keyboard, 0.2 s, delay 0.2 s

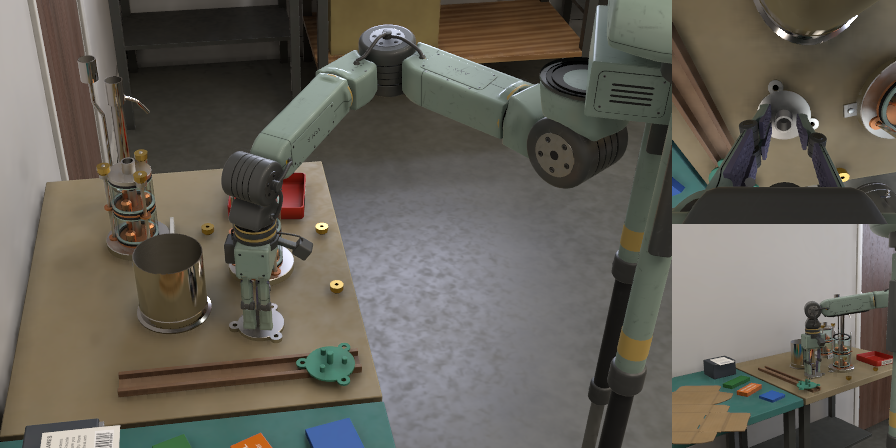R -122 993 1199, 0 100 0, 10 0 99, 33. Base. Camera 1026, 0 57 82, 100 0 0

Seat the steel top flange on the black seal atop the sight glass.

> r22 e2 z40
